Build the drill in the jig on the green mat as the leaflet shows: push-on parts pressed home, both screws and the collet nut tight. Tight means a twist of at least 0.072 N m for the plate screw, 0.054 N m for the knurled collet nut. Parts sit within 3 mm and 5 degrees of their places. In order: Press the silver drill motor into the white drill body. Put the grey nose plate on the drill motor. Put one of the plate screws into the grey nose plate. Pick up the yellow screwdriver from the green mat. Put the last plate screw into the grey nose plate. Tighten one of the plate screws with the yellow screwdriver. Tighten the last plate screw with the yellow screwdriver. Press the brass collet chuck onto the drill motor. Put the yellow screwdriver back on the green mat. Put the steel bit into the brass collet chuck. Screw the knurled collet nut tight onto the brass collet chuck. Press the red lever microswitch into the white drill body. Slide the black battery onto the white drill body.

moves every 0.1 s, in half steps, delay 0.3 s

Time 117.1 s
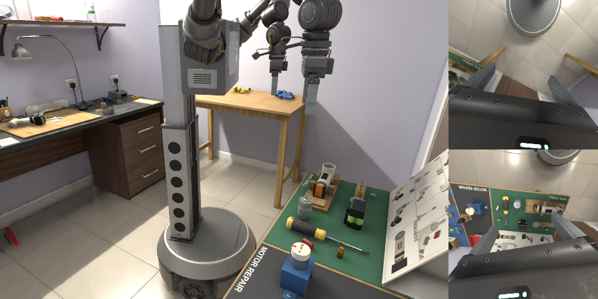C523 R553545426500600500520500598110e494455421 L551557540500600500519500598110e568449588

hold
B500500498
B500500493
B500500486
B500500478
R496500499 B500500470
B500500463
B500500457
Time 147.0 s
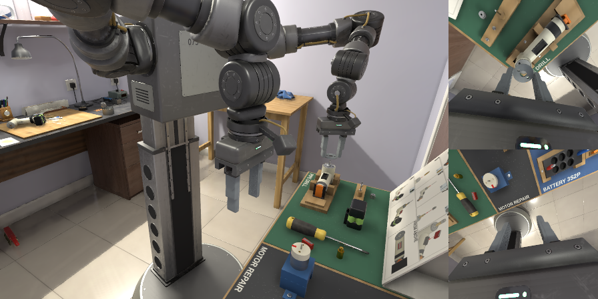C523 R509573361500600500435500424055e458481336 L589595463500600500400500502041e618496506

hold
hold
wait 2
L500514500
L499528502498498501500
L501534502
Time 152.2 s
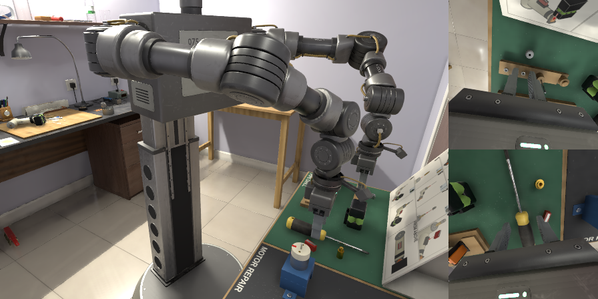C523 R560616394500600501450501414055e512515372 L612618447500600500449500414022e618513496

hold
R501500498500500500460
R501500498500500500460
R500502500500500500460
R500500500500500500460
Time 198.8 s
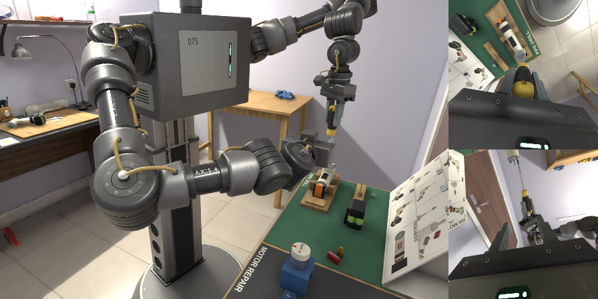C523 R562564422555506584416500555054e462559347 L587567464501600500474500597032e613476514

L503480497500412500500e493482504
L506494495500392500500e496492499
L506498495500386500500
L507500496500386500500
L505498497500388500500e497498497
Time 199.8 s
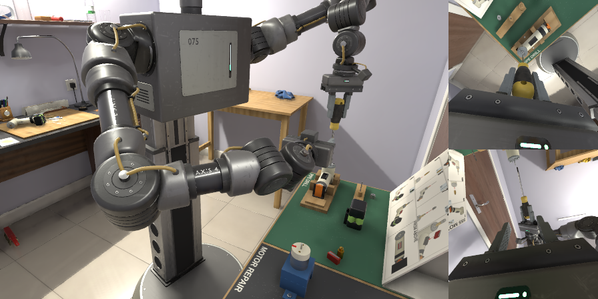C523 R562564422555506584416500555054e462559347 L589561463500600500401500484032e611472516

L505498497500388500500e498498499
L506498495500386500500
L506498495501386498500
L505500497501386498500
L505500497500388500500e499498498
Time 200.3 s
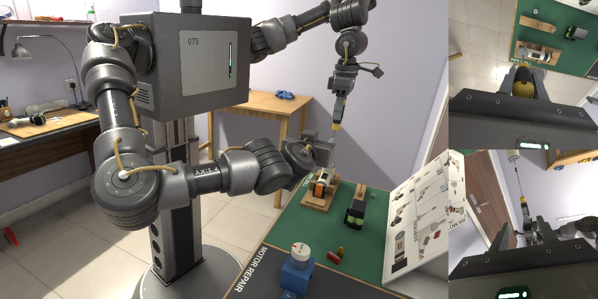C523 R563564422555506584416500555054e462559347 L590561462500600500458500409032e611472516

L506500495500388500500
L506498495500388500500
L503498497500398500500
L503498497500414500500e498496499
L502500499500448500500
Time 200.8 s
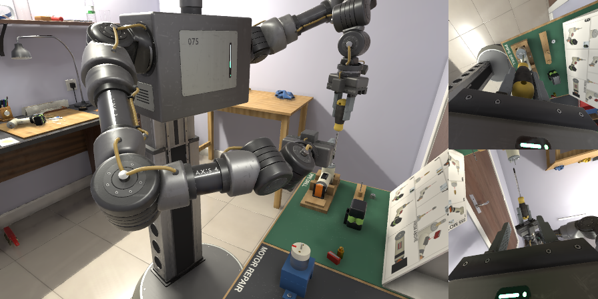C523 R563564422555506584416500555054e462559347 L591561461500600500552500415032e611471515

L500500500500480500500
hold
hold
hold
hold
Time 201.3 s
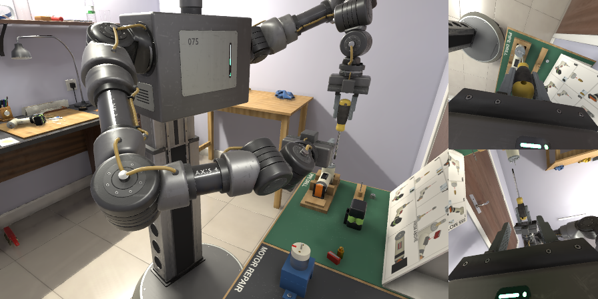C523 R562564422555506584416500555054e462559347 L592561461500600500591500458032e611471515

L500498500
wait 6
L498512499
L498526499498500499500
L499530502
L499524502
L500512500
L498506499
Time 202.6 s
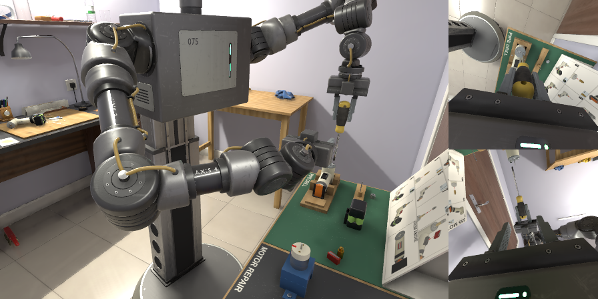C523 R562564422555506584416500555054e462559347 L592563461500600500591500458032e612473514

hold
hold
L500506500500546500500
L498506499500590500500e501502498
L498506499500618500500
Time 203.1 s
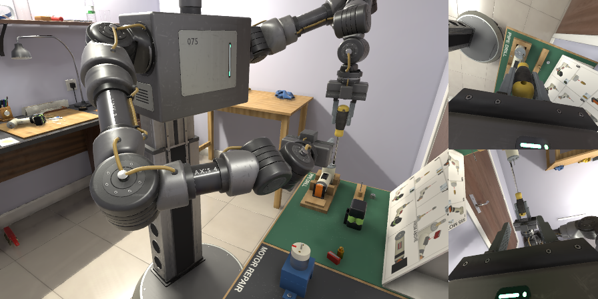C523 R562564422555506584416500555054e462559347 L592566461501600500591499458032e613475514

L498504499500618500500
L498504499500620500500e500500500
L498504501499620502500
L498504501499620502500
L498504501499622502500e501502502
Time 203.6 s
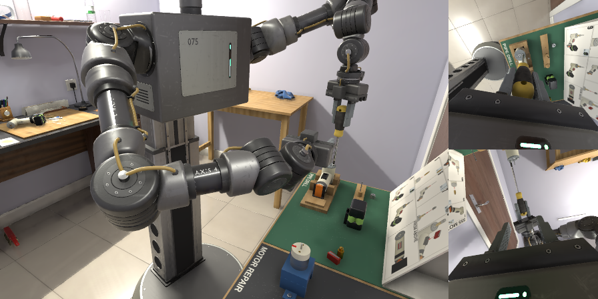C523 R562564422555506584416500555054e462559347 L592566461501600500552500415032e613475513

L498504501501620502500
L498504501501620502500
L497504503500620500500e499504502
L499504504499620502500
L499504504501622502500
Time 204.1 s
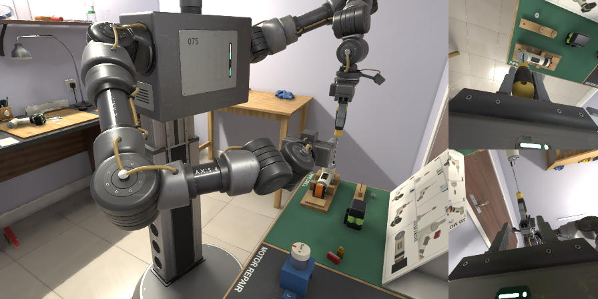C523 R562564422555506584416500555054e462559347 L592566461501600500445500416032e613474513

L499504502501620502500e501502502
L499504502501620502500
L499504502502620501500
L499504502502620501500e500504500
L501504502502620501500
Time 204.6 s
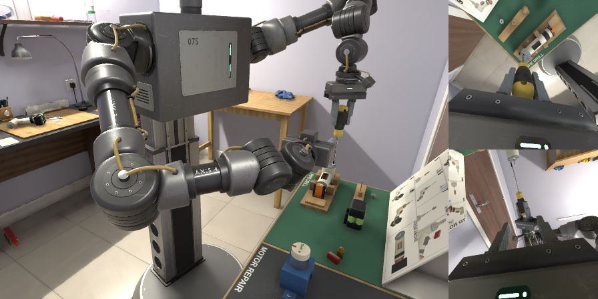C523 R562564422555506584416500555054e462559347 L592566461501600499400501494032e613475514

L501504502501622502500
L501504502502620501500e501502498
L502504501502620501500
L502504501502604501500
L502496501502530501500e498496499
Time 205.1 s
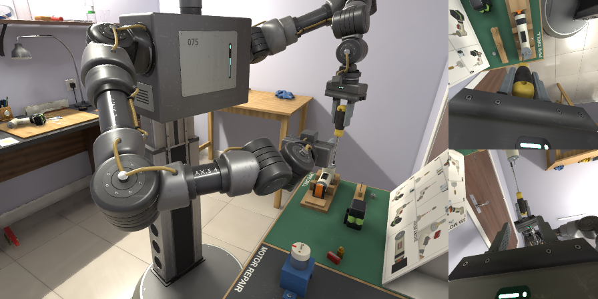C523 R562564422555506584416500555054e462559347 L592566462501600499452501588032e613475515

L499490502502446501500
L498490501502392501500
L496494501500376500500e498494499
L498498501500370500500
L498498499498370499500
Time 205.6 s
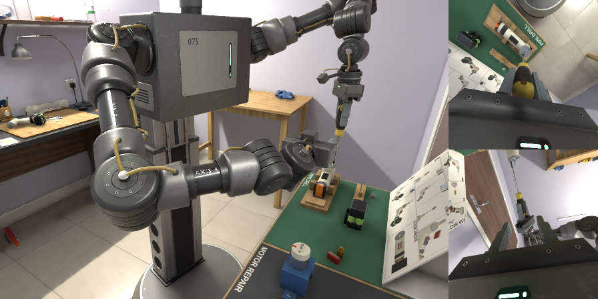C523 R563564422555506584416500555054e462559347 L592566462500600500495500600032e613475515

L498498499498372499500e499496502
L498500499500372500500
L498498499500372500500
L497500497500372500500e501498498
L499500498498370499500
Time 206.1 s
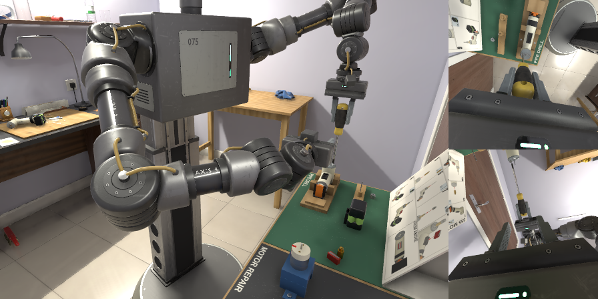C523 R563564422555506584416500555054e462559347 L592565462500600500409501542032e613474515

L499500498500370500500e499496498
L501498498500372500500
L501498498500372500500e499496498
L501498496498370499500
L501500498500370500500
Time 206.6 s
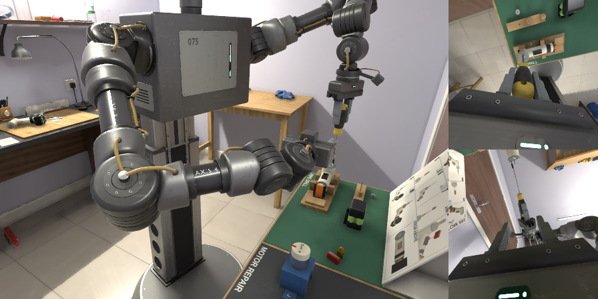C523 R562564422555506584416500555054e462559347 L591565461500600500416500446032e612474514

L502500499500370500500e500498500
L502500501500370500500
L502498501500370500500
L500500500500372500500e502500501
L502500501500372500500
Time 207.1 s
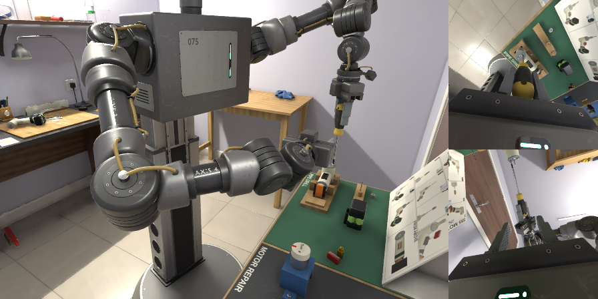C523 R562564422555506584416500555054e462559347 L592565461500600500521500402032e612474514

L502500501498380499500e499498502
L501506502498420499500
L499512502500474500500
L498512499502542501500
L499506498500594500500
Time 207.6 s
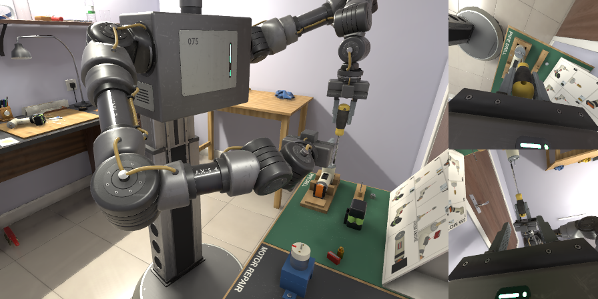C523 R562564422555506584416500555054e462559347 L592565461500600500597500474032e613474514

L498504499500622500500e499500498
L498504499500630500500
L498504499500628500500
L496504499500630500500e502502501
L498504501499630502500
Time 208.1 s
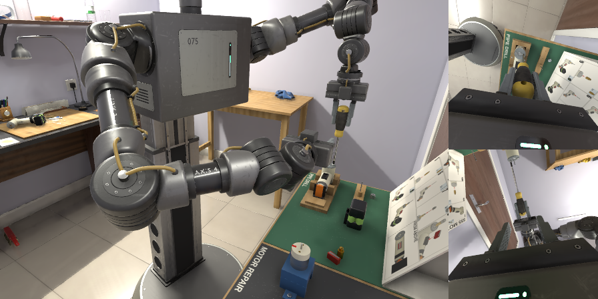C523 R562564422555506584416500555054e462559347 L592566461501600500581500441032e613475513

L498504501499630502500e499498504
L498504501499630502500
L498504501499630502500
L498504501501630502500
L498504501501628502500e501502502
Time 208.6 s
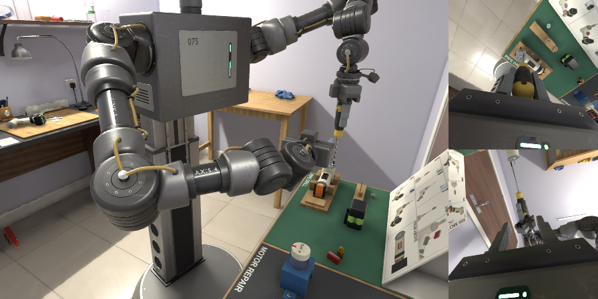C523 R562564422555506584416500555054e462559347 L592566461501600500484500401032e613474513

L499504504501630502500
L499504504499630502500
L499504504501630502500e501502504
L499504502501630502500
L501504502502630501500
